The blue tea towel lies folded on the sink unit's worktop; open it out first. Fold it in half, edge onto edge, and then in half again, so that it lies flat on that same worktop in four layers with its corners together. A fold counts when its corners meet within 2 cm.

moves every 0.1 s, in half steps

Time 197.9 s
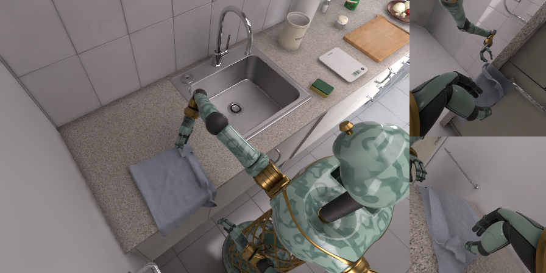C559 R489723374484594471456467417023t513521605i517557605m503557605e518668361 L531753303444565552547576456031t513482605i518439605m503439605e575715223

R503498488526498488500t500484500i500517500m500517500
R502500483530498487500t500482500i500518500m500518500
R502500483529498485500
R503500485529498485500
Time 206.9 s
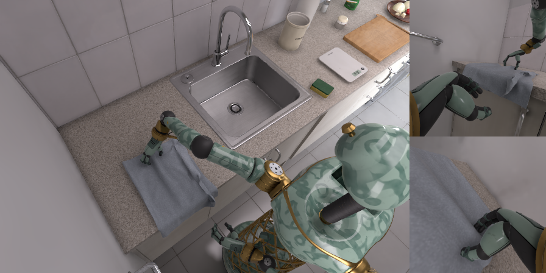C559 R459736364499600499428499431045t515509605i517567605m503567605e507675345 L527747301469549581595525521031t513482605i518439605m503439605e581720220

R476504518500502500500
R475504520
R479504519
R490502513
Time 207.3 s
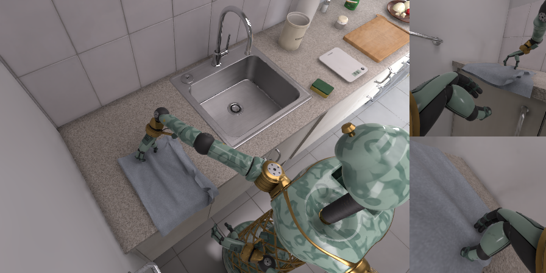C559 R453736368500600499428499431045t515509605i517567605m503567605e509685354 L527747301469549581595525521031t513482605i518439605m503439605e581720220

hold
hold
hold
R504504499500500503500
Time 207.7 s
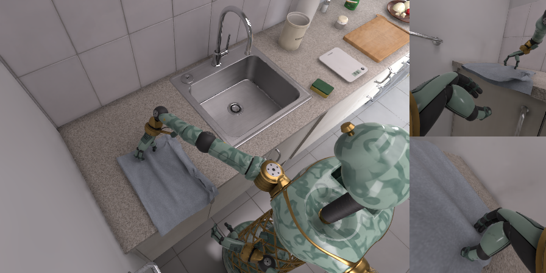C559 R453736369500600499427499431045t514509605i517567605m503567605e510686356 L527747301469549581595525521031t513482605i518439605m503439605e581720220

hold
hold
R504504499
hold
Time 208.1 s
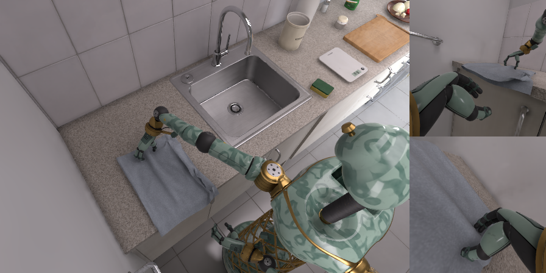C559 R453736369499600499427498431045t514509605i517567605m503567605e510686355 L527747301469549581595525521031t513482605i518439605m503439605e581720220

R504502499
R511488494 L502496499509498493500e510508500
R520468487500500500500 L500494497523494484500
R532458475503496498500t499498500i500504500m500504500 L502494496527492479500
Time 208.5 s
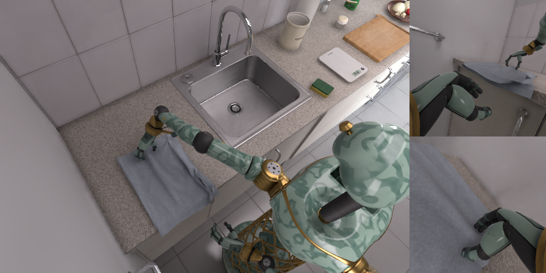C559 R454734368499600499427499431044t513510605i517567605m503567605e508679351 L527747301471544585595517524031t513482605i518439605m503439605e584722220

R545458467508492494500t500493500i500509500m500509500 L505496494527492479500
R557464463511492491500m500508500 L505498496527492479500
R563470461513492490500 L503498498526490478500
R560472460511490489500 L502498499526490478500
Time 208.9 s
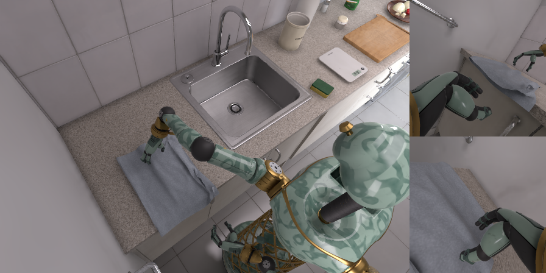C559 R462726362503600505431506428058t513504605i517575605m503575605e508665336 L527746300471533590595498531031t513482605i518439605m503439605e586723220

R559474462511490489500 L502498499526492478500
R560478460510492490500 L502500499526492478500
R560482460510492490500 L502500499526492478500
R562490462510492490500 L502500499526492478500
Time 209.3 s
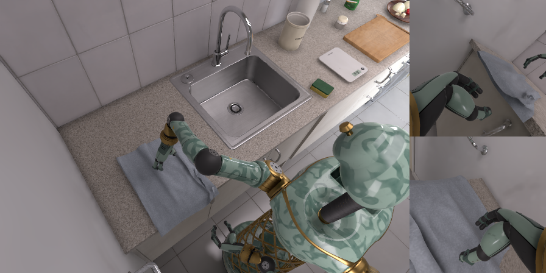C559 R476720352509598515437518424060t513503605i517576605m503575605e511657322 L526745300470519593590472535031t513482605i518439605m503439605e587725220

R562498462508492491500 L503498500526492478500
R563504464507494492500 L503498500526492478500
R561508465505494491500 L503500500526492478500
R561510465505494491500 L503500498526492478500
